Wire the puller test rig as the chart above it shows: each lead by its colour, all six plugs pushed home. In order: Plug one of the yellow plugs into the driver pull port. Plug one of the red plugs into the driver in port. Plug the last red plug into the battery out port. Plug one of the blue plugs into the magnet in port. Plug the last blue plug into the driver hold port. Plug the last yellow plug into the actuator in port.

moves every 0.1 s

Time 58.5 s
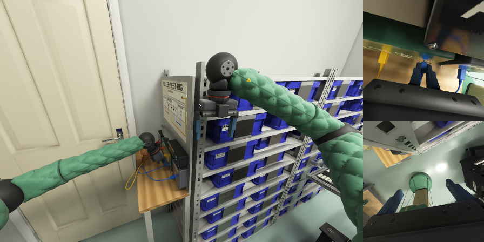C520 R528550345500600500599500516110e640550346 L479627401546587518538499407014e352592318

L509498503
L509498503
L500499499501500499500
L500498499
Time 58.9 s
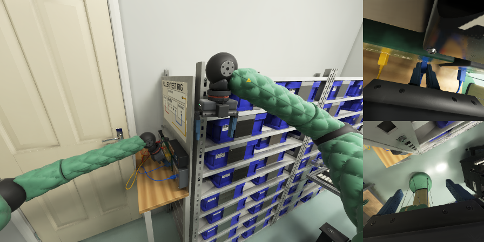C520 R528550345500600500599500516110e640550346 L479627402546587518537500407014e353592319

hold
hold
hold
hold
L500498499
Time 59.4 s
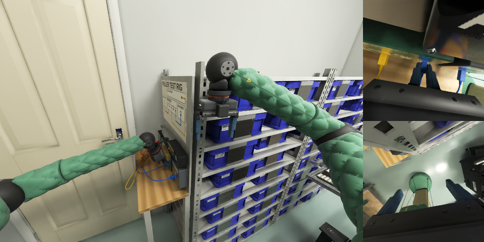C520 R528550345500600500599500516110e640550346 L479627401545587518538500407014e352592318

L499498498
hold
hold
hold
L499498498500500499518
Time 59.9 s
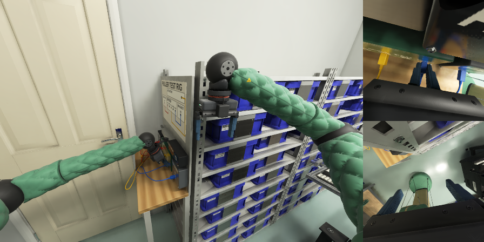C520 R528550344500600500599500516110e640550346 L479627401546587518538500407014e352592318

hold
hold
hold
hold
hold
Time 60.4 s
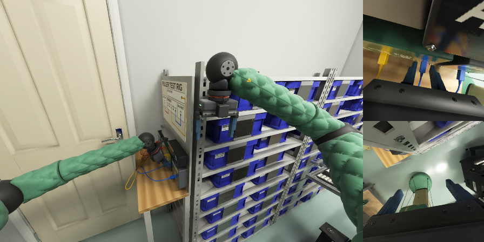C520 R528550344500600500599500516110e640550346 L479627401546587518538500407032e351592318

L494493498
L486483494
L477478497500494500500
L472482507499484501500
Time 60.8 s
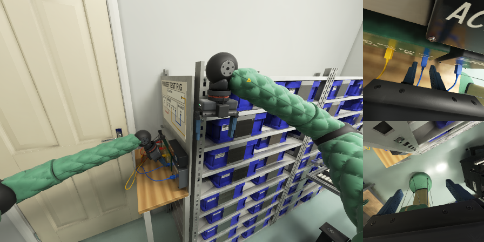C520 R528550344500600500599500516110e640550346 L475623400546587519538500408032e348590315

L470489516499476502500
L472495520499473502500
L474498522498473502500e500493502
L473498523498472502500
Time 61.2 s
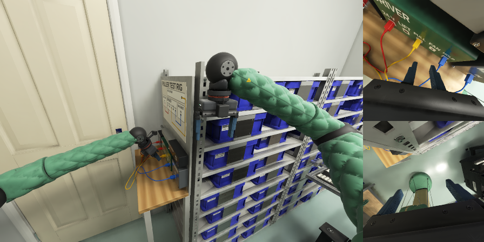C520 R528550345500600500599500516110e640550346 L462619409533588533571499430032e345586313

L472497522498472502500
L470496523498473502500
L468495524498473502500
L467495524498473501500
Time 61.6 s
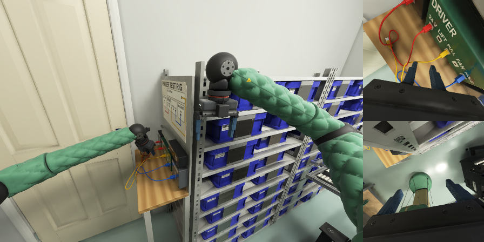C520 R528550345500600500599500516110e640550346 L451618418518590539591499459032e346583315

L467495525498472501500e509493510
L467495525498472501500
L470496523498474501500
L473500519498476500500
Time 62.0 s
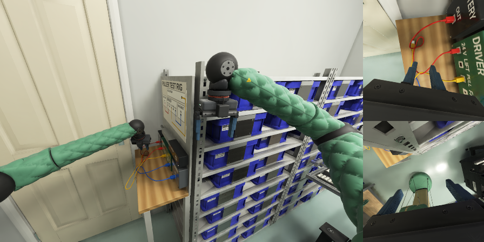C520 R528550344500600500599500516110e640550346 L436617430499592539600499504032e349580318

L478503515498479500500
L484507510499484501500
L491507505500490501500
L495503502500495500500
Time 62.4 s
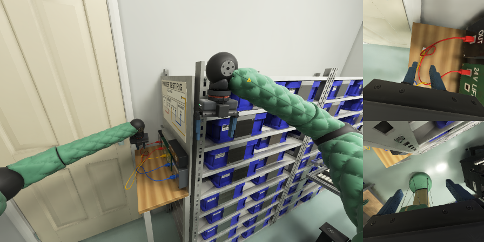C520 R528550344500600500599500516110e640550346 L428620435489593536596500528032e351581320

hold
hold
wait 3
L499499499
hold
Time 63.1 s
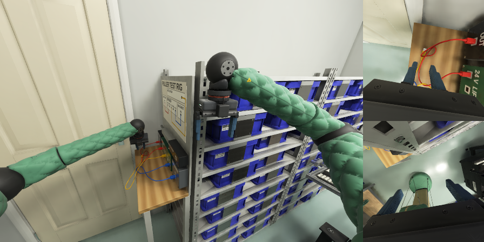C520 R528550344500600500599500516110e640550346 L428620435489593536596500529032e352581320

hold
hold
L496507488498502500500
L493517478496503499500e492509491
L491524472495504498500e488510487
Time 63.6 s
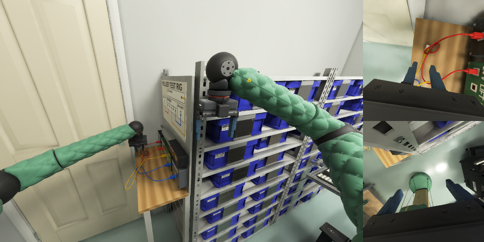C520 R528550344500600500599500516110e640550346 L427623432490594534596500527032e349583317

L492525472495505498500
L492530476495504499500
L494532483496503499500
L497528492
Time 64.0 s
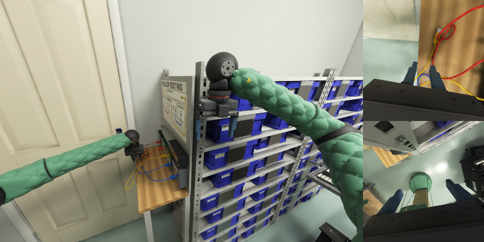C520 R528550344500600500599500516110e640550346 L424637422494596528598500521032e344588311

L500521499
L504510507501501500500
L507503512502502501500
L508498515503503501500
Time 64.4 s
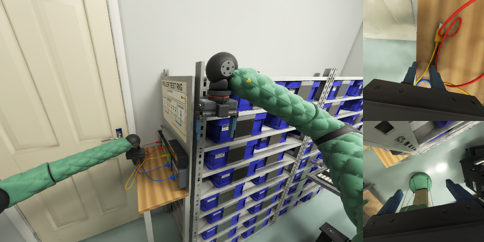C520 R528550344500600500599500516110e640550346 L425643424495596528598500520032e346591312

L506497516504502501500
L503498517505502500500e512499512
L501498517505502501500e510500509
L498498518506501501500e510504508
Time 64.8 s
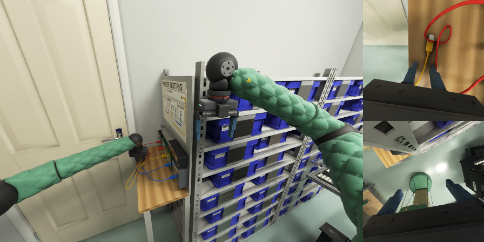C520 R528550344500600500599500516110e640550346 L426643432494594534599500516032e349591315

L498498518506501501500e510505508
L497498518505500500500e510503508
L497498517504500500500
L497499516504500501500
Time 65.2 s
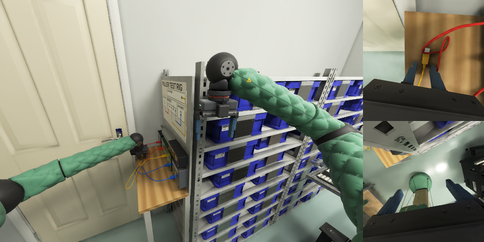C520 R528550344500600500599500516110e640550346 L426643439494591540599500516032e351591317

L497499513503500501500
L498498507
L498498502501500500500
hold
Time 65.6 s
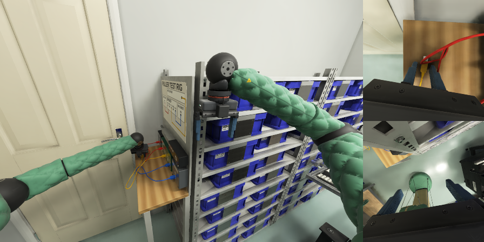C520 R528551344500600500599500516110e640550346 L425643444493590543599500515032e352592318

hold
L500498499500500500468
hold
hold
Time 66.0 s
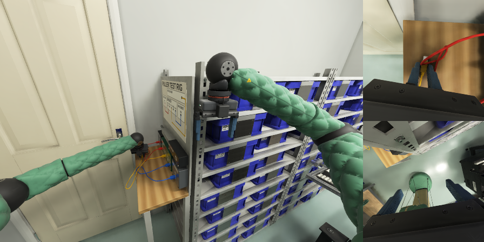C520 R528550344500600500599500516110e640550346 L425643444493590543599500515014e353592318

hold
hold
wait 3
L502494487
L504487475
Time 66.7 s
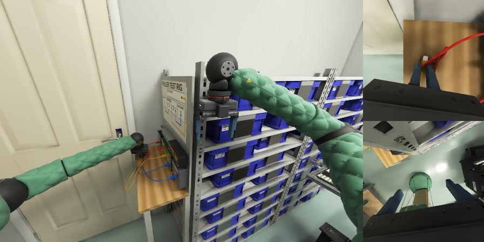C520 R528551344500600500599500516110e640550346 L425642442493590543599500515014e352592318

L504472470
L506460472500501500500e490485495
L513455475500508500500e492483497
L521458479500516500500e496485500
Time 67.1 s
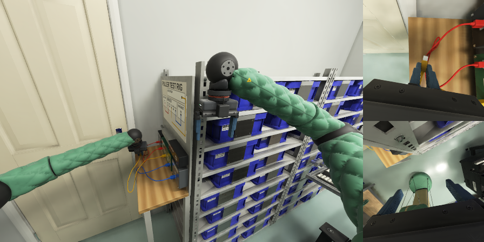C520 R528550344500600500599500516110e640550346 L428630432494590544599500514014e346586314

L527467482500522499500e499490501
L529475483499525499500e501494502
L530478479500526500500e501495502
L531478473500526500500e500496501
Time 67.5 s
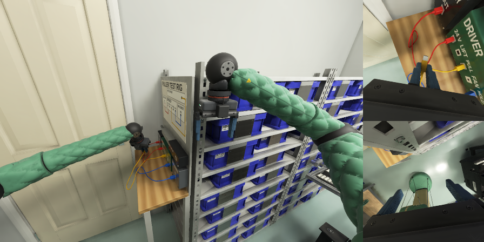C520 R528551345500600500599500516110e640551346 L439618424508590543598500481014e344581313

L531477464500525500500e497496498
L532476456500525499500e497497497
L531477452500524499500e497497497
L530478451500523500500e496496497
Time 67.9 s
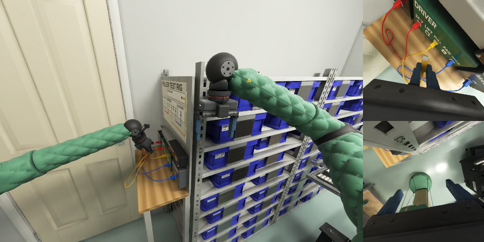C520 R528550344500600500599500516110e640550346 L454608406525589537582500443014e341579310

L530478452500523500500e499496500
L531477451499524500500e502495503
L531477451499524500500
L531479453499522499500
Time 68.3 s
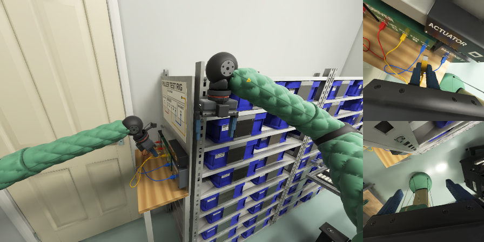C520 R528550345500600500599500516110e640550346 L467599386536590527559501419014e340575310

L533484460499519499500
L535490470500515500500
L532496480500510500500
L526498487500507500500
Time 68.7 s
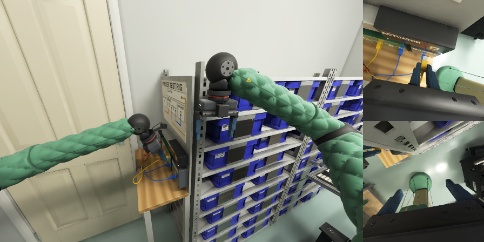C520 R528550345500600500599500516110e640550346 L481594373541590518539501408014e346575316

L514499492
L505498496
L499498498
hold
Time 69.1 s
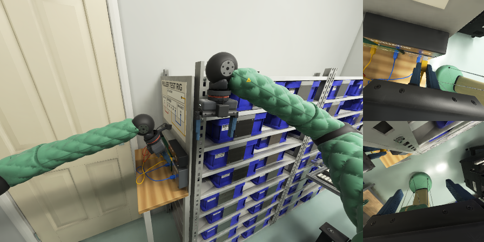C520 R528550345500600500599500516110e640550346 L485594371541590516536500407014e348575318

hold
hold
hold
hold
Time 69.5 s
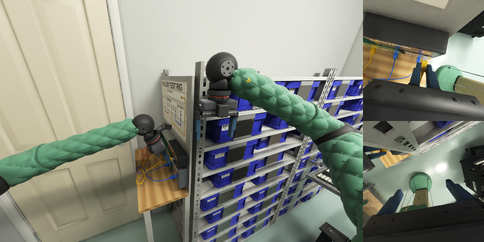C520 R528550345500600500599500516110e640550346 L485594372541590517536500407014e348575318

hold
hold
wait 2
L501498500
L504498501
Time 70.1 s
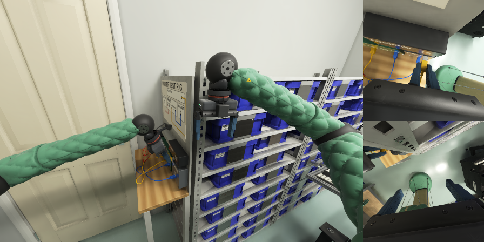C520 R528550345500600500599500516110e640550346 L485594372541589517536500407014e348575319

L505499501e506501505
L505499500e504499504
L505498500
L505498501
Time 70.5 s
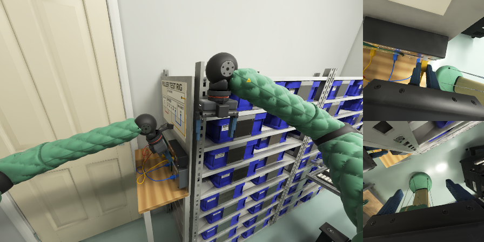C520 R528550345500600500599500516110e640551346 L487594372541590517536500407014e350574320

L506499501
L506499501
L506499501
L507499502
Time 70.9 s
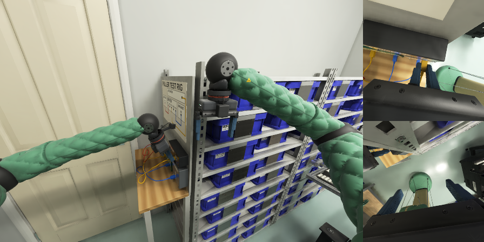C520 R528550345500600500599500516110e640550346 L489594373541590516536500407014e352574322

L509499502
L509499502
L500499499500500500500
L500499499501500499500
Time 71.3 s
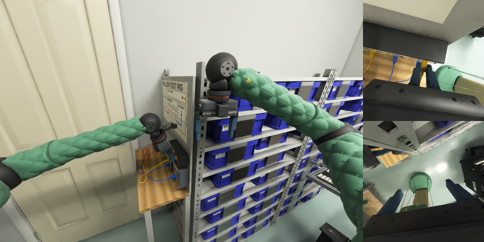C520 R528550345500600500599500516110e641550346 L490594374540590516536500407014e354574323

hold
L501499499500500499500
hold
hold
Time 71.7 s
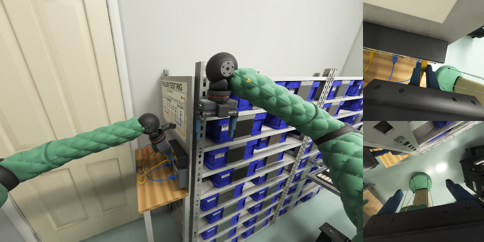C520 R528550345500600500599500516110e640550346 L489594374541590516536500407014e352574322

L500499499
L499499498
hold
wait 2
L498499498500500500518
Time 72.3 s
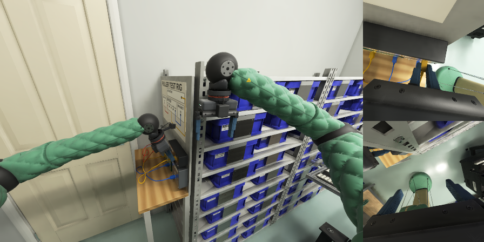C520 R528550345500600500599500516110e640550346 L489594373541590516536500407014e352574322

hold
hold
hold
L499498499
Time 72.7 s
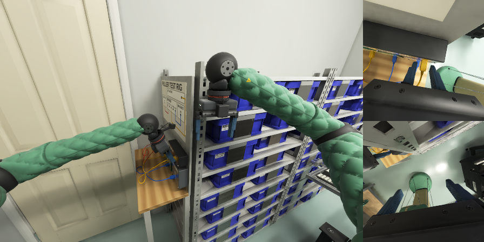C520 R528550345500600500599500516110e640550346 L489594373541590516536500407032e351574321

hold
L495493497
L487484494
L474478496501500499500
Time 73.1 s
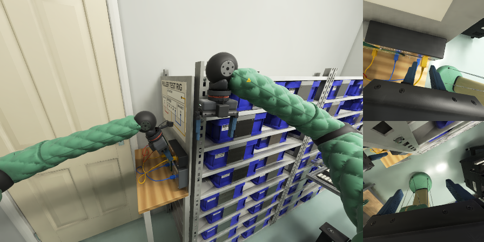C520 R528550345500600500599500516110e640550346 L485590372541589516536500407032e350573320

L459480502501500497500
L449484509501500496500
L445489514501500496500e470505467
L446492517502500496500e472505467
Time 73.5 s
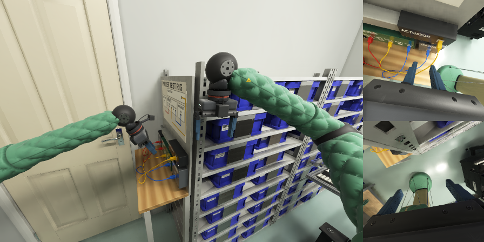C520 R528550345500600500599500516110e640550346 L464585377546587518536500407032e337573307

L446492518502500495500e474505467
L448492517502499495500
L452494515502499496500
L461494512501500497500
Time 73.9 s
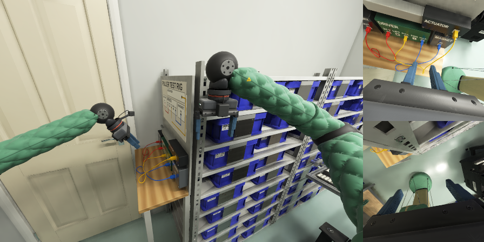C520 R528550345500600500599500516110e640550346 L443582385552583521537500407032e327574293

L469495509501500498500
L480497507
L492498503501500499500
L499498500
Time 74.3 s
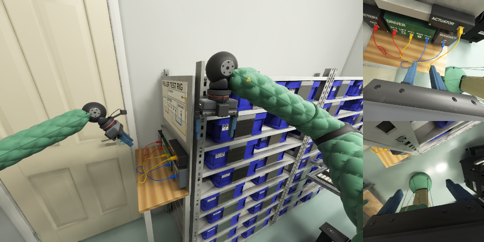C520 R528550345500600500599500516110e640550346 L436581387554582521537500407032e324575288

hold
hold
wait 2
L502498499
hold
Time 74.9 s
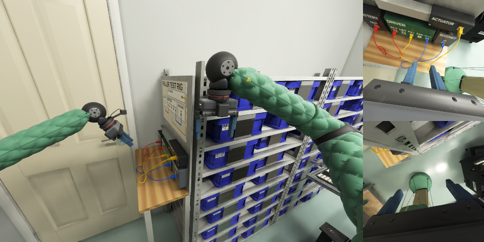C520 R528550345500600500599500516110e640550346 L436581387554582522537500407032e324575288

L502499499
hold
hold
hold
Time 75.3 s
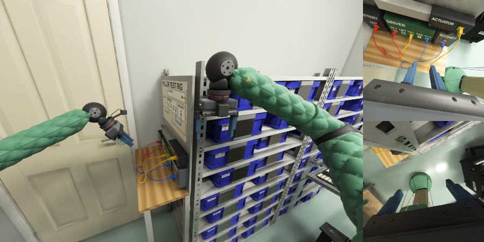C520 R528550345500600500599500516110e640550346 L436581387554582522537500407032e324575288

hold
hold
hold
hold
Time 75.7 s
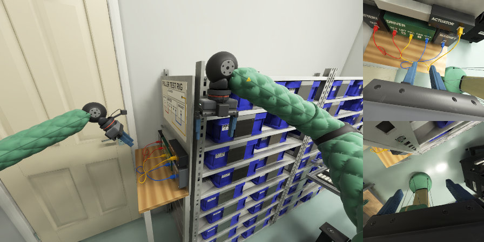C520 R528550345500600500599500516110e640550346 L436581387554582522537500407032e324575288

hold
hold
hold
hold
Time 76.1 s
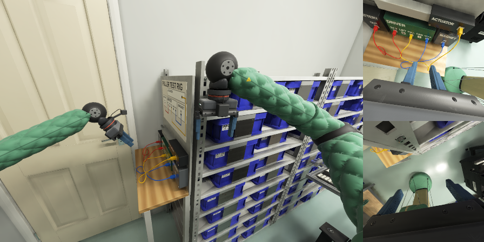C520 R528550345500600500599500516110e640550346 L436581387554582522537500407032e324575288

done
